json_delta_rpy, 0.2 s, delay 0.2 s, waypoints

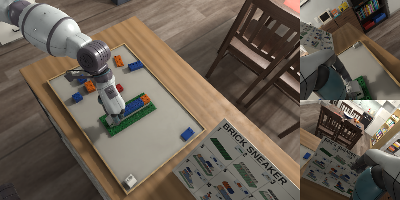R 671 -452 365, 0 0 -100, 100 0 0, 119, tips 21 -14 152, 30 130 154, 6 130 155. L 681 21 65, 0 -3 -100, -9 100 -3, 13, tips 21 -34 153, 23 -80 154, 9 -56 79. Base. Camera 505 -319 848, 37 36 -85, 82 -56 12

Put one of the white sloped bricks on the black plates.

{"right": {"position": {"x": 0.4, "y": 0.0, "z": -0.1}, "thumb": {"thumb_x": -0.1, "thumb_y": 0.1, "thumb_z": 0.0}}, "left": {"position": {"x": 4.9, "y": 0.0, "z": -1.0}, "rotation": {"roll": 0.0, "pitch": 0.0, "yaw": -0.2}, "grip": 0.00, "thumb": {"thumb_x": 2.9, "thumb_y": -24.4, "thumb_z": -7.3}, "index": {"index_x": 4.0, "index_y": 22.2, "index_z": -7.1}, "middle": {"middle_x": 0.0, "middle_y": 0.8, "middle_z": 0.6}}, "base": {"forward": 0.0, "left": -0.1, "turn_left": 0.0}}
